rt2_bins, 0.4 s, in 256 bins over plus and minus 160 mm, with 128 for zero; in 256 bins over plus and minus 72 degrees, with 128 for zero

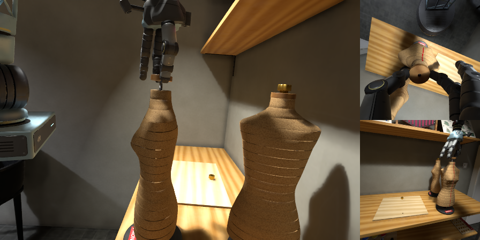R 482 -260 475, -1 0 -100, 7 100 0, 44, tips 0 -36 176, 30 95 177, 0 32 177, -30 100 175. Camera 329 -735 449, 40 90 -17, 92 -40 7

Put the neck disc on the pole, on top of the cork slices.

0 128 128 111 128 128 128 204 128 118 131 128 128 128 128 143 133 128 128 128
